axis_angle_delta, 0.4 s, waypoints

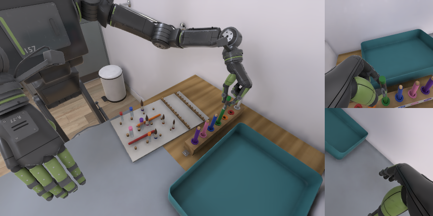R 524 -131 245, 0 0 -100, 100 0 0, 96, tips 15 -12 123, 21 106 124, 4 106 125, -13 107 122, -28 104 102. L 643 372 167, 2 -48 -88, -100 -1 -2, 0, tips 17 -36 124, 16 -57 125, 7 -45 63, -10 -43 56, -22 -42 51. Base. Camera 769 -98 570, -48 49 -73, 70 71 2

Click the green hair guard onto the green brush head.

right position: 0.1 0.1 0.0
left position: 0.0 0.0 0.0; rotation: 0.44 0.89 -0.10 0.7; gripper: 1.2; thumb: -0.2 0.9 0.0; index: -0.1 -0.9 0.0; middle: 0.0 0.0 0.2; ring: 0.0 0.0 0.3; little: 0.0 0.1 0.4
base: 0.0 0.0 0.0
